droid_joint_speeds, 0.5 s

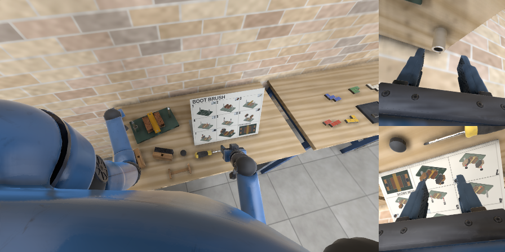R joints -20 -18 123 0 -65 0, 439 -84 147, 60 22 -77, -34 94 0, 48. L joints 43 11 82 -5 -53 8, 483 611 85, 42 49 -77, -76 65 0, 56. Torso joints 815. Base. Head 17 59. Camera 95 20 875, 49 15 -86, 29 -96 0

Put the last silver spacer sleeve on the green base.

[0.00, 0.00, 0.00, 0.00, 0.00, 0.00, 0.48, -0.01, 0.21, -0.52, -0.04, 0.31, 0.06, 0.40, 0.000, 0.000, 0.000, 0.000, 0.00, 0.00]
